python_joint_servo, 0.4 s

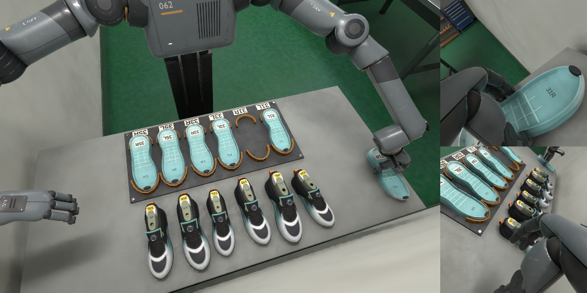R joints 34 80 -33 63 -67 91 82, 514 -464 233, -1 -14 -99, 9 99 -14, 73, tips 17 2 123, 28 91 125, 6 91 125, -17 91 121. L joints 57 58 -89 32 -108 47 -89, 617 600 21, 12 -2 -99, -12 -99 0, 56, tips 17 -12 124, 27 -85 125, 6 -84 125, -16 -86 121. Torso joints 737. Base. Camera 755 -109 796, -47 15 -87, 29 96 1
right.servo_j([0.588, 1.389, -0.569, 1.091, -1.163, 1.583, 1.431])
right.gripper.move(0.073)
right.move_thumb(0.017, 0.002, 0.123)
right.move_index(0.028, 0.091, 0.125)
right.move_middle(0.006, 0.091, 0.125)
right.move_ring(-0.017, 0.091, 0.121)
left.servo_j([0.994, 1.016, -1.555, 0.557, -1.886, 0.814, -1.560])
left.gripper.move(0.056)
left.move_thumb(0.017, -0.012, 0.124)
left.move_index(0.027, -0.085, 0.125)
left.move_middle(0.006, -0.084, 0.125)
left.move_ring(-0.016, -0.086, 0.121)
torso.move(0.737)
base.move(0.000, 0.000, 0.000)

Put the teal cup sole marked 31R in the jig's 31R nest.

right.move_index(0.028, 0.092, 0.125)
right.move_middle(0.006, 0.090, 0.125)
left.servo_j([0.997, 1.022, -1.556, 0.565, -1.886, 0.817, -1.558])
left.gripper.move(0.041)
left.move_thumb(0.020, -0.052, 0.113)
left.move_index(0.025, -0.058, 0.120)
left.move_middle(0.006, -0.069, 0.122)
left.move_ring(-0.016, -0.079, 0.121)
